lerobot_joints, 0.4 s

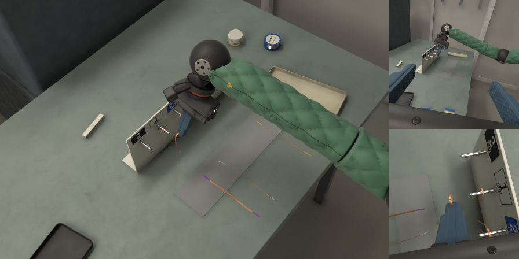R joints 42 51 -21 75 -102 94 -77, 860 -594 927, 17 40 -90, 98 -15 12, 0. L joints 40 24 -20 113 -81 69 -36, 731 31 1189, 5 -99 -14, -100 -4 -5, 110. Torso joints 686. Camera 448 -118 1811, 36 -46 -82, -84 -54 -6
{"right_j1.pos": 42.2, "right_j2.pos": 51.3, "right_j3.pos": -21.3, "right_j4.pos": 75.5, "right_j5.pos": -101.7, "right_j6.pos": 94.5, "right_j7.pos": -77.4, "right_grip.pos": 0, "left_j1.pos": 40.1, "left_j2.pos": 24.0, "left_j3.pos": -19.9, "left_j4.pos": 112.5, "left_j5.pos": -80.5, "left_j6.pos": 68.6, "left_j7.pos": -35.8, "left_grip.pos": 100, "t1.pos": 685.6}

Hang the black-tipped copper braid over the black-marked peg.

{"right_j1.pos": 43.6, "right_j2.pos": 47.8, "right_j3.pos": -22.9, "right_j4.pos": 77.7, "right_j5.pos": -103.9, "right_j6.pos": 94.7, "right_j7.pos": -72.6, "right_grip.pos": 0, "left_j1.pos": 40.2, "left_j2.pos": 24.0, "left_j3.pos": -19.9, "left_j4.pos": 112.6, "left_j5.pos": -80.6, "left_j6.pos": 68.6, "left_j7.pos": -35.7, "left_grip.pos": 100, "t1.pos": 685.5}
